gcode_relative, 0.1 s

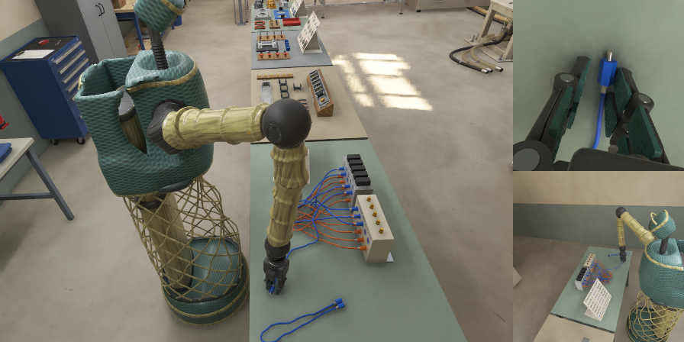R 388 -551 20, -5 -5 -100, -81 59 1, 28. Base. Camera 307 -1196 1141, 4 76 -65, 99 -10 -5

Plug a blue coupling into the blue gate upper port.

G91 G1 X0.0 Y0.3 Z0.0 A0.0 B-0.1 C0.5 S0.2
